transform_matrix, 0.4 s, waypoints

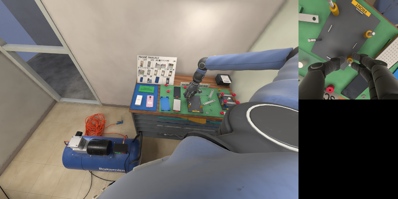R 531 -693 57, 0 0 -100, 6 100 0, 17, tips 0 -21 177, 15 19 178, -15 19 178. Base. Head -28 52. Camera 121 -47 877, 54 -28 -79, -47 -88 0
matrix: -0.998 0.061 0.003 0.531 0.061 0.998 -0.001 -0.693 -0.003 0.000 -1.000 0.057; gripper: 0.017; thumb: 0.000 -0.021 0.177; index: 0.015 0.019 0.178; middle: -0.015 0.019 0.178
base: 0.000 0.000 0.000
head: -0.488 0.907

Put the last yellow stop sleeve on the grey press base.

matrix: -0.998 0.061 0.002 0.527 0.061 0.998 -0.001 -0.710 -0.002 0.000 -1.000 0.101
head: -0.487 0.907
